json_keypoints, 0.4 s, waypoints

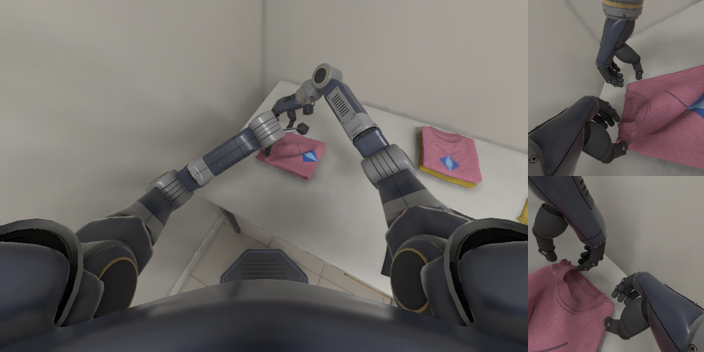R 624 -73 868, 0 0 -100, 31 95 0, 37, tips 15 21 124, 21 73 125, 4 73 125, -12 73 122, -28 75 109. L 514 -9 868, 0 -1 -100, -99 -13 0, 36, tips 15 -21 124, 21 -73 125, 4 -72 125, -12 -73 122, -27 -75 109. Base. Head 0 60. Camera 101 -1 1379, 50 0 -87, 0 -100 0
{"right": {"points": [623.8, -72.7, 988.2, 615.4, -99.5, 868.1, 633.3, -45.6, 868.3], "thumb": [15.0, 20.9, 124.1], "index": [21.1, 72.8, 125.1], "middle": [3.9, 72.7, 125.1], "ring": [-12.4, 73.2, 121.9], "little": [-27.6, 75.0, 109.1]}, "left": {"points": [513.6, -7.7, 987.7, 485.7, -12.3, 867.7, 541.5, -4.9, 867.7], "thumb": [15.1, -21.0, 124.3], "index": [20.9, -72.6, 125.0], "middle": [3.9, -72.1, 124.8], "ring": [-12.5, -73.3, 121.8], "little": [-27.4, -74.9, 108.8]}, "base": [0.0, 0.0, 0.000], "head": [-0.002, 1.048]}

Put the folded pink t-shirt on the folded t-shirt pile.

{"right": {"points": [620.7, -79.1, 968.2, 613.1, -106.4, 848.1, 629.1, -51.5, 848.3], "thumb": [15.2, 20.6, 124.2], "index": [21.0, 72.9, 125.1], "middle": [3.9, 72.8, 125.1], "ring": [-12.4, 72.6, 121.9], "little": [-27.6, 75.2, 109.1]}, "left": {"points": [512.2, -17.1, 967.9, 485.2, -22.6, 847.8, 540.9, -12.0, 848.1], "thumb": [15.3, -20.6, 124.3], "middle": [3.9, -72.2, 124.7], "ring": [-12.5, -73.4, 121.8], "little": [-27.4, -75.1, 108.8]}, "head": [0.000, 1.046]}
